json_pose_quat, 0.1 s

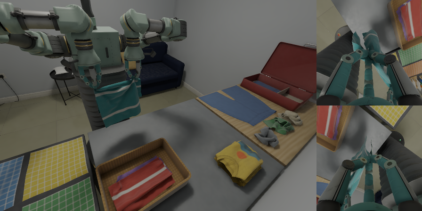R 393 -92 1184, 9 0 -100, -100 -1 -9, 0, tips 0 -6 147, 7 4 148, -8 4 148. L 394 107 1184, 9 1 -100, 100 1 9, 2, tips 0 6 147, 8 -6 148, -8 -7 148. Base. Camera 970 -155 1492, -64 47 -61, 54 84 8
{"right": {"position": [0.393, -0.092, 1.184], "rotation": [0.033, -0.711, 0.701, -0.031], "gripper": 0.000, "thumb": [0.000, -0.006, 0.147], "index": [0.007, 0.004, 0.148], "middle": [-0.008, 0.004, 0.148]}, "left": {"position": [0.394, 0.107, 1.184], "rotation": [0.028, 0.704, 0.709, 0.033], "gripper": 0.002, "thumb": [0.000, 0.006, 0.147], "index": [0.008, -0.006, 0.148], "middle": [-0.008, -0.007, 0.148]}, "base": [0.000, 0.000, 0.000]}

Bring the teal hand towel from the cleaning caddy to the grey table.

{"right": {"position": [0.392, -0.092, 1.185], "gripper": 0.050, "thumb": [0.000, 0.025, 0.123], "index": [-0.031, -0.018, 0.111], "middle": [0.032, -0.019, 0.109]}, "left": {"position": [0.393, 0.106, 1.184], "rotation": [0.027, 0.704, 0.709, 0.033], "gripper": 0.046, "thumb": [0.000, -0.026, 0.123], "index": [-0.030, 0.017, 0.111], "middle": [0.029, 0.016, 0.111]}, "base": [0.001, 0.058, 0.001]}
